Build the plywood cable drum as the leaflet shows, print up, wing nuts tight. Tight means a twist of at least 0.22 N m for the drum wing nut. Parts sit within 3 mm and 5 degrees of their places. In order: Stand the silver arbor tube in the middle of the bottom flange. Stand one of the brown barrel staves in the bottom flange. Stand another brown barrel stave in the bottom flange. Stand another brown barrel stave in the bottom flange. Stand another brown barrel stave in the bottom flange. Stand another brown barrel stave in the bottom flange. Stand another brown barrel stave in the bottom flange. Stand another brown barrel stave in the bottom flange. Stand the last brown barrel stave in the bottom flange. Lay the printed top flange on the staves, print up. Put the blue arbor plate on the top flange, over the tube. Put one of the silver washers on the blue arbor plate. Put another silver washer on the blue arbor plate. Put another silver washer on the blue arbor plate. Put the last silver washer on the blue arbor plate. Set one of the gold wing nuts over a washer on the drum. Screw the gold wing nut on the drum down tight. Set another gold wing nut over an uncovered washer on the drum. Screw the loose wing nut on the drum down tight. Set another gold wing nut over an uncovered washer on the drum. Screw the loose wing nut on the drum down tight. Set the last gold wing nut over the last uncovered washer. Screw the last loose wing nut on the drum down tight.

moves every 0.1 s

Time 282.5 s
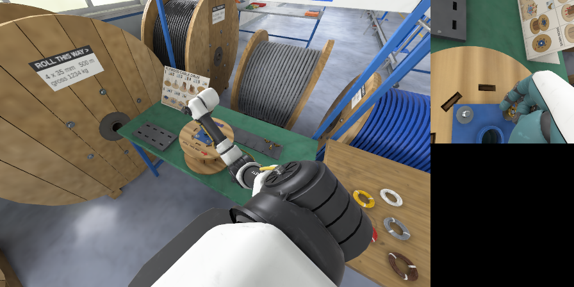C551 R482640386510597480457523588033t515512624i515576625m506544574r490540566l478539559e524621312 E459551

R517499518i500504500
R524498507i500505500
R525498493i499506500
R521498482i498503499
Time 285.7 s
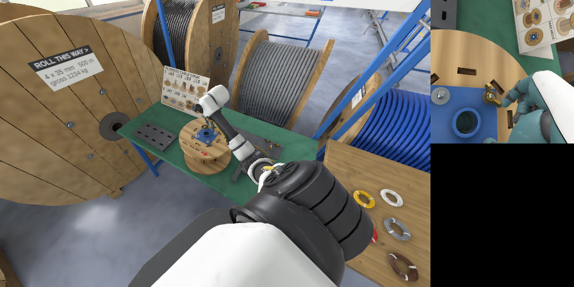C551 R491639388511598481455522587026t515522624i515582625m506544574r490540566l478539559e536618314 E459551

R493490500503472500500t500509500
R492495502505461500500t501505499i501491500
R492499503506455500500t500498500i500499500
R492501502506452501500t500502500i500489500
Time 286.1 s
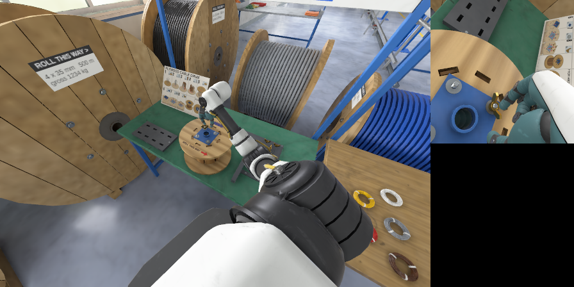C551 R489637390518598494418518555017t516529624i516577625m506544574r490540566l478539559e538615318 E459551

R493500502505452503500t499502500i499488500
R493500502505453504500
R494500502505452504500t501507498i501492498
R494500502504452505500t503525491i504478492m500500498r500500498l501500498
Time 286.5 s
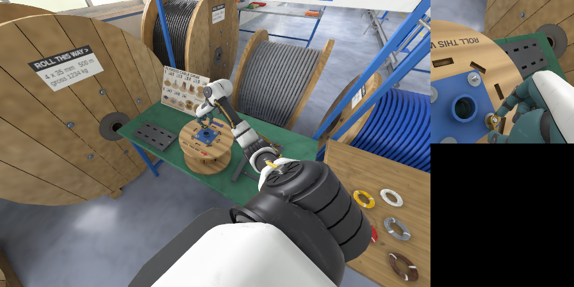C551 R485638392511599512401512490008t515531624i515565625m506544574r490540566l478539559e537610323 E459551

R494499503502455505500t500499500i500498500m500500501r499500500l501500500
R495499502501463505500t500508497i501488497m500500499r500500499l500500499
R496499501501474503500t499489504i498508503m500500501r500500501l500500501
R498499499501487502500t501507498i501494498m500500499r500500499l500500499
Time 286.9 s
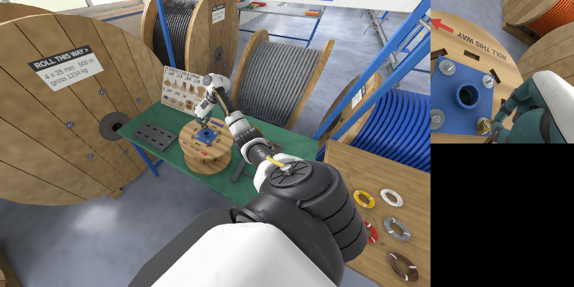C552 R483638393496599516420507441000t516540621i517555623m506544573r490540565l479539558e528603329 E459551

Rt499491503i498508503m500500501r500500501l500500501
hold
Ri499507502
R500498499
